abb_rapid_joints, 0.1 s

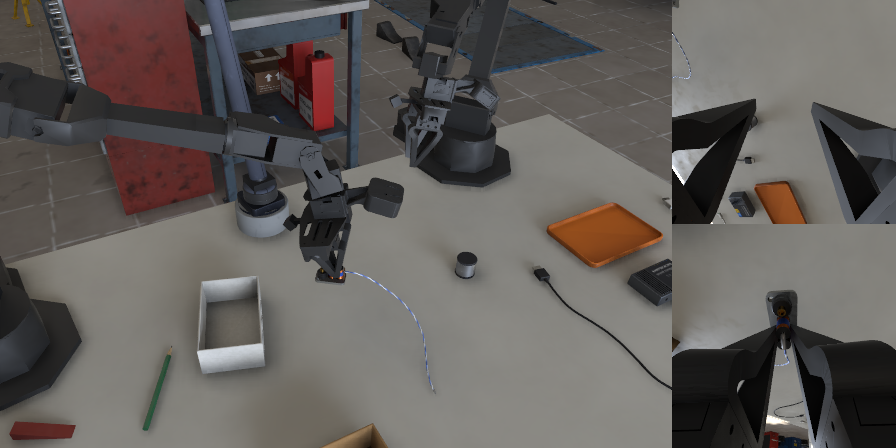R joints 67 24 83 -6 63 24, 275 -19 915, 16 13 -98, -71 70 -2, 10. L joints 65 -23 127 2 59 119, 177 208 982, 10 -28 -96, -81 54 -24, 51. Camera 775 -370 1482, -64 45 -62, 57 82 0
T_ROB_R: MoveAbsJ [66.8,23.6,82.8,-6.2,63.3,23.7], vmax, fine, tool0;
T_ROB_R: g_MoveTo 10.2;
T_ROB_L: MoveAbsJ [64.7,-23.4,126.9,1.9,59.5,119.0], vmax, fine, tool0;
T_ROB_L: g_MoveTo 50.7;

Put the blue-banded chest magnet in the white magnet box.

T_ROB_R: MoveAbsJ [68.2,16.1,90.7,-8.2,64.3,38.1], vmax, fine, tool0;
T_ROB_R: g_MoveTo 6.8;
